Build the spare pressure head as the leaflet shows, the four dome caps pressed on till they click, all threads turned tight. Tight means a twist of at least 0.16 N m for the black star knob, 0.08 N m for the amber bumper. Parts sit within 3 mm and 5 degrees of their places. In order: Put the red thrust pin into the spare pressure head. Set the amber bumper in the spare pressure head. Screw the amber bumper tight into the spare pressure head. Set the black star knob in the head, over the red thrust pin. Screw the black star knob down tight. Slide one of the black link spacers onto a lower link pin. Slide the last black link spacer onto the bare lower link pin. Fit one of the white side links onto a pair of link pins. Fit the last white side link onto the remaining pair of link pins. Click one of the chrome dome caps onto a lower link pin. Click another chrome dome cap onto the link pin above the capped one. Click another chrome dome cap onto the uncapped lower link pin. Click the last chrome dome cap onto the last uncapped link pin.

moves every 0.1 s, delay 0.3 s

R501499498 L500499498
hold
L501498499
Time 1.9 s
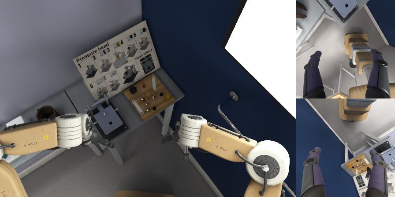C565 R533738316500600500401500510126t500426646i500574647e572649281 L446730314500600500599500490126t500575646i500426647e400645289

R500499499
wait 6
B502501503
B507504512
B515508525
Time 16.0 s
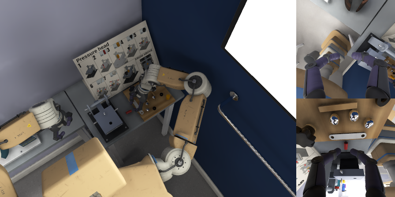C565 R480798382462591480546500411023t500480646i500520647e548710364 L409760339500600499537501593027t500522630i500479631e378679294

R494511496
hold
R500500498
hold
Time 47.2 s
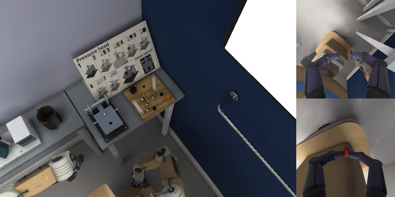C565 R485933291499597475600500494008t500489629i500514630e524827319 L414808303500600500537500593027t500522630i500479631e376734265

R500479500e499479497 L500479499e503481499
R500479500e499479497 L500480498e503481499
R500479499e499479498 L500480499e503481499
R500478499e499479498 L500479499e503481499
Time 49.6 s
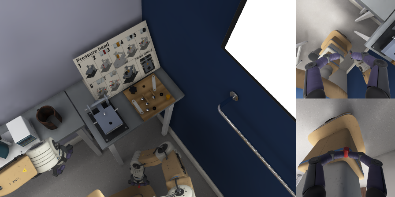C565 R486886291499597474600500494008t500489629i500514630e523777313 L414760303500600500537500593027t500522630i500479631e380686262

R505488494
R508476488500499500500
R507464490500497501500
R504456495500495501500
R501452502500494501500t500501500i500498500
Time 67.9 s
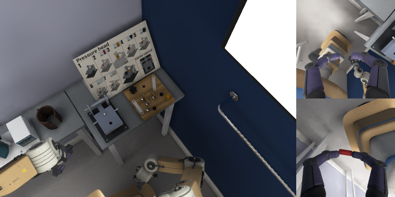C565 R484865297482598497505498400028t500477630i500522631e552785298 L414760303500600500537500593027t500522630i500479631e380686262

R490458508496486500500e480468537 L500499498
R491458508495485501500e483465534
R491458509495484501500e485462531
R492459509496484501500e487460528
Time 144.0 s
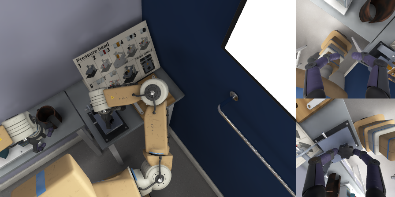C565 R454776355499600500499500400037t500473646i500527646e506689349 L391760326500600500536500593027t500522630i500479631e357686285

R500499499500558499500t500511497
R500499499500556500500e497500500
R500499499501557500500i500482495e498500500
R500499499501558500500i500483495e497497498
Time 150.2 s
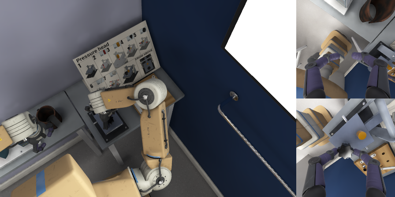C565 R454776355501600500524500597037t500473646i500526646e503681343 L390760326500600500536500593027t500522630i500479631e357686285

R500498499501557500500i500482495
R500498500500556500500t500513496i500483495
R500499500500557500500
R500498500500558500500i500483495
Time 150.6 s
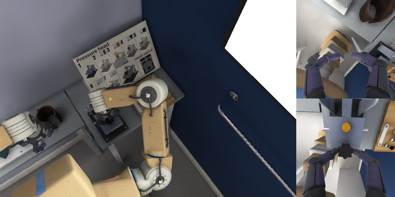C565 R454776355500600499588500547037t500473646i500526646e504684346 L390760326500600500536500593027t500522630i500479631e357686285

R500498500500558499500e499505503
R501499500500556499500
R501499499501557499500
R501498499501557500500
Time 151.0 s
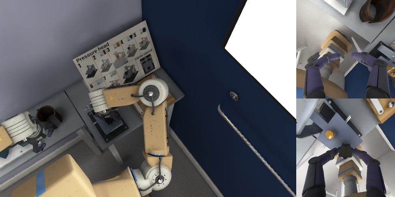C565 R454776355499600499594501467037t500473646i500526646e506687348 L390760326500600500536500593027t500522630i500479631e357686285

R501498499500558500500e499500500
R501499499500557500500e498495497
R501498499500557499500
R501498499500557499500
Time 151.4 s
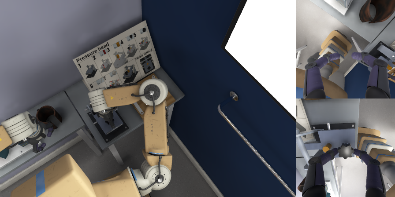C565 R454776355499600500540500408037t500473646i500527646e506690349 L390760326500600500536500593027t500522630i500479631e357686285

R501499499500557500500e498500500
R501499499501557500500
R501498498501557500500e497500500
R500498498500558500500e497498499
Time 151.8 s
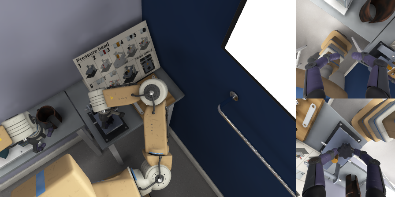C565 R454776355500600500460500409037t500473646i500527647e505690349 L390760326500600500536500593027t500522630i500479631e357686285

R500498498500558500500e497497498
R500498498500557500500
R500498499500557500500e498503501
R500498499500557500500e497498499
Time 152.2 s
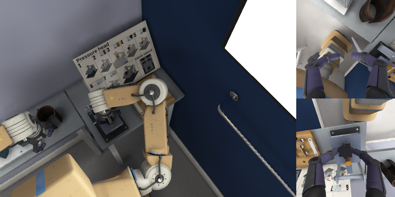C565 R454776355500600501405500469037t500474646i500527646e505689349 L390760326500600500536500593027t500522630i500479631e357686285

R500498499500557500500
R500498499500552500500e498502501
R500498499500532500500
R500498499500513500500
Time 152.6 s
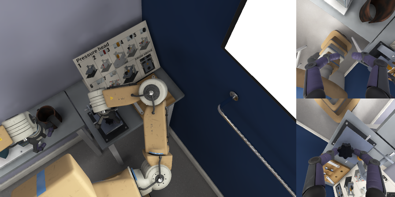C565 R454776355500600500412500548037t500474646i500527646e505689349 L391760326500600500536500593027t500522630i500479631e357686285

hold
hold
Rt500509498i500486496
R500498499500499500500t500503499i500495499
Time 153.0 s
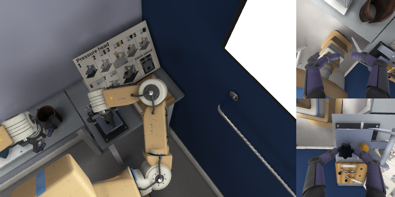C565 R454776355500600500446500584037t500473646i500527646e505689349 L390760326500600500536500593027t500522630i500479631e357686285

R500498499500498500500t500499500i500501500
R500499499500497500500t500497500i500503500
R500499498500495499500t500496500i500505500
R500499498500490499500t500495500i500506500
R500498498500471500500i500504500
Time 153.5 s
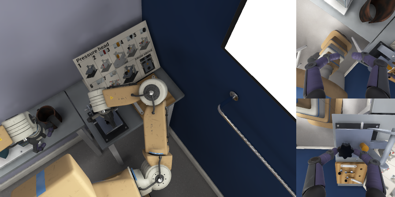C565 R454776355500600500445500583039t500472646i500527647e505689349 L390760326500600500536500593027t500522630i500479631e357686285

R500498499500452501500
R500498499500442500500e498493496
R500499498500441500500
R499499498500439500500
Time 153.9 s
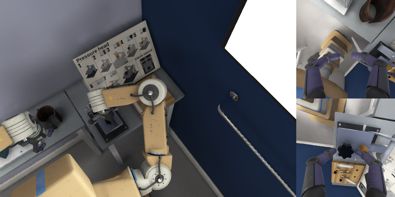C565 R454776355501600500429501570050t500467646i500533647e505689349 L390760326500600500536500593027t500522630i500479631e357686285

R500499498500440500500e498493496
R500498499500441500500
R500498499500440500500
R500499499500439500500e497495495
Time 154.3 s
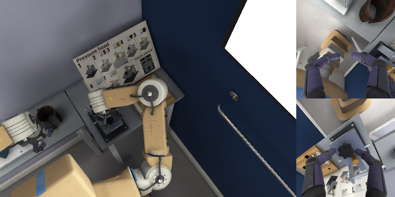C565 R454776355500600500400500491051t500466646i500533647e505686347 L390760326500600500536500593027t500522630i500479631e357686285

R500499498500439500500
R500498498500440500500
R500498498500440500500
R500499499500440500500
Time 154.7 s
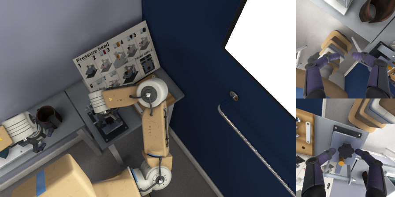C565 R454776355500600500443500418051t500466646i500533647e504683345 L390760326500600500536500593027t500522630i500479631e357686285

R500499499500439500500
R500499499500440501500e500504503
R500498499500441501500
R500499499500439500500
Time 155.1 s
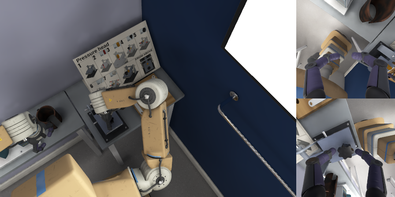C565 R454776355500600500527500404051t500466646i500533647e503681344 L390760326500600500536500593027t500522630i500479631e357686285

R500499498500439500500e497502502
R499498498500440500500
R500498499500440500500e498501501
R500498499501439500500e498503502
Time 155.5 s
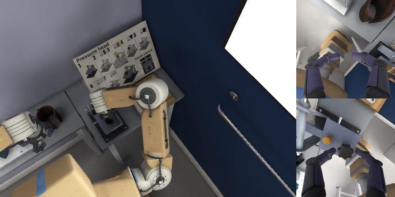C565 R454776355500600499591500459051t500466646i500533647e503681343 L391760326500600500536500593027t500522630i500479631e357686285

R500499499500440501500
R500499499500441500500
R500499499500441500500e497501500
R500498498500440500500
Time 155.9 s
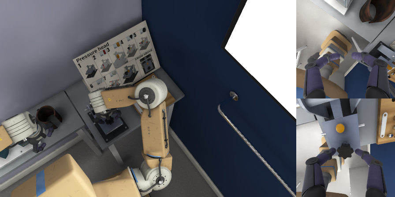C565 R454776355500600499590500544051t500466646i500533647e503682344 L390760326500600500536500593027t500522630i500479631e357686285

R500499498500444500500
R500499499500465500500
R500499499500487500500
hold
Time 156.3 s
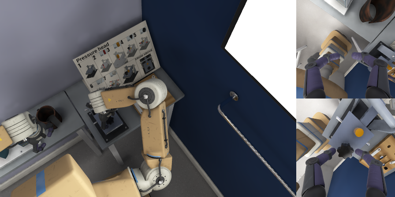C565 R454776355501600500523500597051t500466646i500533647e503681344 L390760326500600500536500593027t500522630i500479631e357686285

hold
R500498498500500500500t500505500i500495500
hold
Rt500505500i500495500
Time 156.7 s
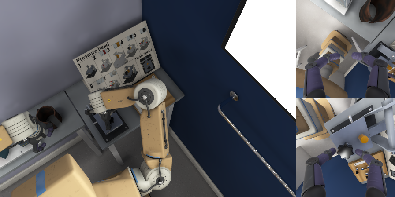C565 R454776355501600500492500600051t500466646i500533647e502681343 L390760326500600500536500593027t500522630i500479631e357686285

Rt500505500i500495500
Rt500507499i500490498
Rt500516495i500477492
R500499499500504500500t500522492i500468487
R500499499500523500500t500519493i500472489
